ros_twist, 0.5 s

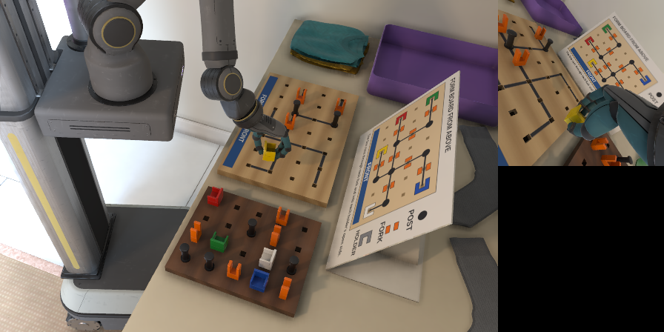R 390 -107 867, 0 0 -100, 100 -6 0, 21, tips 13 23 104, 18 57 105, 4 57 105. Base. Camera 304 -762 1573, 4 65 -76, 100 0 6

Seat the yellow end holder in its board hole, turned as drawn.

twist: {linear: {x: 0.033, y: 0.106, z: -0.002}, angular: {x: 0.00, y: 0.00, z: -0.72}}
gripper: {position: 0.007}
thumb: {thumb_x: 0.000, thumb_y: 0.000, thumb_z: 0.000}
index: {index_x: 0.000, index_y: 0.000, index_z: 0.000}
middle: {middle_x: 0.000, middle_y: 0.000, middle_z: 0.000}
cmd_vel: {linear: {x: 0.000, y: 0.000}, angular: {z: 0.000}}
